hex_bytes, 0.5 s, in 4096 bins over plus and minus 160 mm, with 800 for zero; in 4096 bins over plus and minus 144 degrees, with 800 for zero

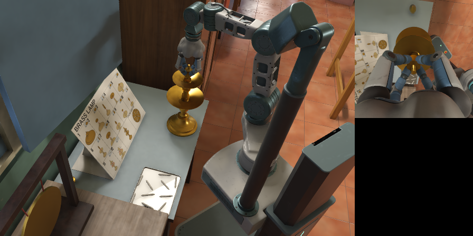R 111 874 1131, 0 100 0, 59 0 -81, 20, tips 0 -20 155, 19 0 155, 0 19 155, -20 0 156. Base. Camera 1217, 5 72 69, 100 -7 0

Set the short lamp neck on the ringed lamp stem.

80A80E847800800800F718008008007FD7F37FE7F37F57F28027F380C800800800
